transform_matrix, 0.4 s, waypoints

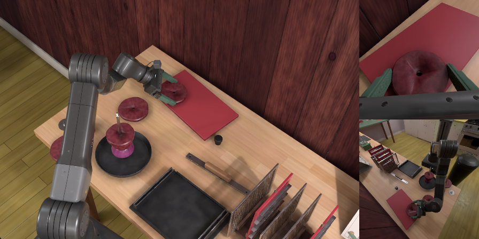R 753 109 29, 40 -66 -64, -85 -52 0, 102. Base. Camera -244 -587 1420, 51 34 -79, 56 -83 0
matrix: 0.334 -0.853 0.400 0.753 -0.547 -0.521 -0.655 0.109 0.768 0.000 -0.641 0.029; gripper: 0.102
base: 0.000 0.000 0.000

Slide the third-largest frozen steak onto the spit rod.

matrix: 0.333 -0.853 0.401 0.742 -0.548 -0.521 -0.654 0.109 0.767 -0.001 -0.641 0.076; gripper: 0.092
